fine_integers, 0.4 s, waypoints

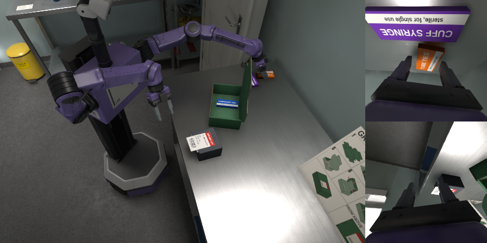R 403 -32 1052, 38 -20 -90, 31 95 -8, 57. L 661 616 929, 42 27 -87, -54 84 0, 71. Base. Camera 852 -555 1891, -34 50 -80, 84 53 -2
40261,-3240,105167,4089,26866,-2040,5681,66136,61599,92865,-7344,25310,1958,7104,0,0,0

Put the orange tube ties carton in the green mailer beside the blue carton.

40202,-3234,105192,4091,26864,-2039,5681,66499,61830,92035,-7327,25296,1957,7104,-4,0,1
